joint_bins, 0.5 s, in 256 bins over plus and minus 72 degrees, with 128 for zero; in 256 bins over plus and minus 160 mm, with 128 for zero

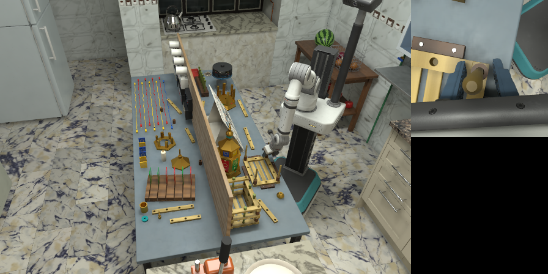R joints -6 50 120 -43 33 -16, 440 -46 40, -22 -40 -89, -88 47 1, 35. Torso joints 600. Base. Camera 1823 480 1369, -62 -45 -64, -58 81 0

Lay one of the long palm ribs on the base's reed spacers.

125 121 128 137 134 120 106 128 128 128 128
